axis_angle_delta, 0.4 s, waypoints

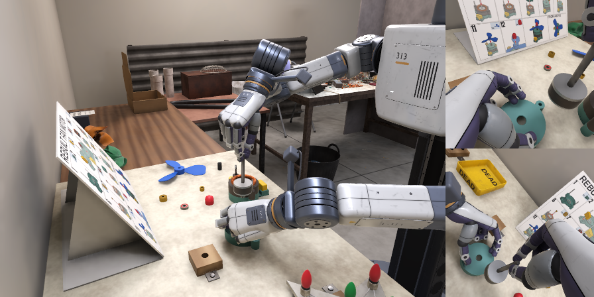R 647 2 182, 1 0 -100, 94 34 1, 0, tips 15 37 125, 16 56 126, 6 44 65, -10 41 59, -22 41 53. L 669 47 42, -24 -66 -71, -94 33 1, 52, tips 15 -14 124, 24 -80 125, 7 -81 125, -10 -40 66, -21 -40 59. Base. Camera 942 578 462, -36 -85 -38, -92 40 -2

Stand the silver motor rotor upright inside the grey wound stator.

right position: -5.7 -10.4 -0.5; rotation: -0.11 0.99 0.09 0.2; thumb: 0.1 0.8 -0.3; index: 0.1 -0.7 -0.3; middle: 0.0 0.0 0.0; ring: 0.0 0.0 0.0; little: 0.0 0.0 0.0
left position: 0.0 0.0 0.0; gripper: 5.1; thumb: 0.0 0.0 0.0; index: 0.0 0.0 0.0; middle: 0.0 0.1 0.0; ring: 0.0 0.0 -0.1; little: 0.0 0.0 -0.1
base: 0.0 0.0 0.0
